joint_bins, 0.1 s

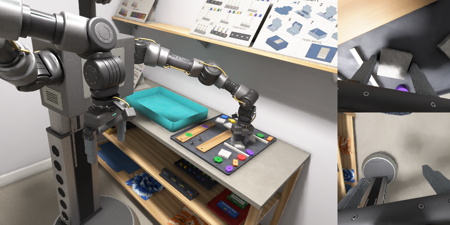R joints 135 38 -120 128 -69 27 169, 420 -260 350, 0 0 -100, 13 -99 0, 110. L joints 77 39 -114 35 -62 20 46, 581 555 19, 0 0 -100, 74 67 0, 67. Torso joints 790. Base. Camera 829 -631 733, -47 77 -44, 83 56 9

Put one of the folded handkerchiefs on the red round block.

128 128 128 128 128 128 128 255 128 128 128 128 128 128 128 113 128 128 128 128
